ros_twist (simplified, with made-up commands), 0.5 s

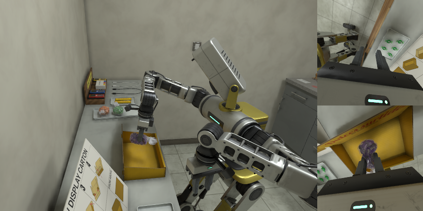R 421 -137 141, 15 -5 -99, -37 -93 -1, 20. L 330 260 182, -1 0 -100, 100 -2 -1, 36. Base. Camera 680 689 733, -35 -83 -44, -93 36 5

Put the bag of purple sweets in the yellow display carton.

right_twist: {linear: {x: 0.024, y: 0.130, z: -0.017}, angular: {x: -0.03, y: -0.03, z: 0.30}}
right_gripper: {position: 0.019}
left_twist: {linear: {x: 0.000, y: 0.000, z: 0.000}, angular: {x: 0.00, y: 0.00, z: 0.00}}
left_gripper: {position: 0.036}
cmd_vel: {linear: {x: 0.000, y: 0.000}, angular: {z: 0.000}}
